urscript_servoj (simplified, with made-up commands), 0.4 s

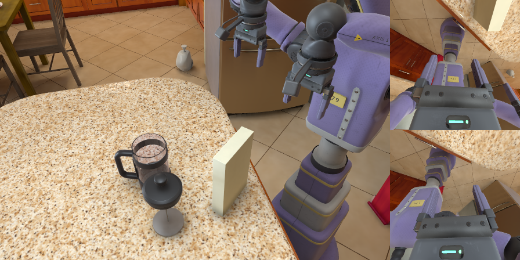R joints 163 66 -118 117 130 -111 51, 233 -230 325, 0 0 -100, 0 -100 0, 68. L joints 138 11 -103 76 133 -98 63, 328 -6 338, 0 0 -100, 0 -100 0, 68. Torso joints 416. Camera 829 208 736, -49 -55 -68, -73 69 -3
right: servoj([2.8394, 1.1556, -2.0594, 2.0359, 2.2691, -1.9371, 0.8930])
right: rq_move(0)
left: servoj([2.4136, 0.1840, -1.7970, 1.3245, 2.3273, -1.7074, 1.1046])
left: rq_move(0)
set_torso([0.416])

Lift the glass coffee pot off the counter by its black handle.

right: servoj([2.6914, 1.1277, -2.0305, 1.9356, 2.1077, -1.8712, 0.9183])
right: rq_move(113)
left: servoj([2.4113, 0.1841, -1.7985, 1.3263, 2.3264, -1.7055, 1.1046])
